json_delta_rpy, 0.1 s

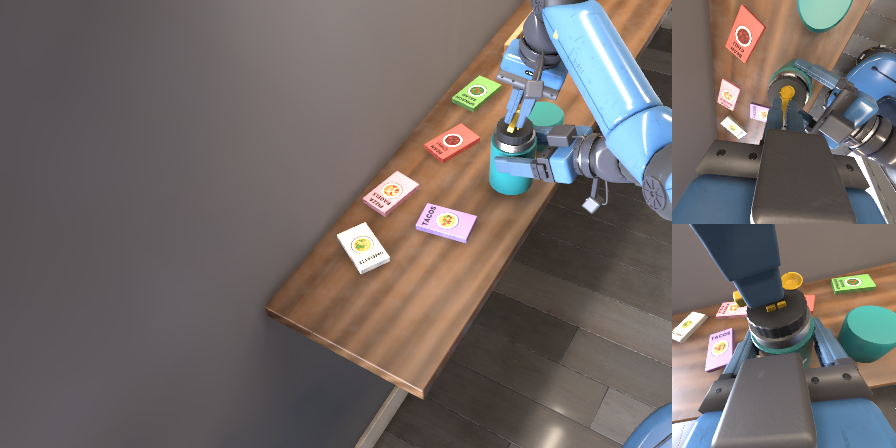R 580 -30 78, 93 10 -35, 11 -99 0, 75. L 578 -25 159, 20 6 -98, -93 -29 -21, 9. Base. Camera 107 727 903, 54 -40 -74, -70 -70 -13

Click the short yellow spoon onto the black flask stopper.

{"right": {"grip": 0.65}, "left": {"position": {"x": 0.5, "y": 0.0, "z": -2.7}, "rotation": {"roll": 0.0, "pitch": 0.0, "yaw": 0.3}, "grip": 0.00}}
